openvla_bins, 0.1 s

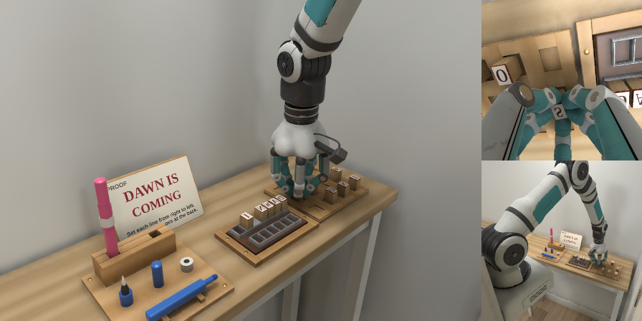R 111 55 743, 3 87 50, -92 -17 35, 12, tips 0 -15 146, 11 -3 145, 7 9 145, -8 14 146, -14 -4 146. Base. Camera 420, 1 -89 -45

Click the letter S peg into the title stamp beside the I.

129 125 127 128 128 128 1 128 128 128 129 127 129 129 129 129 128 128 128 128 128 128 128 128 128
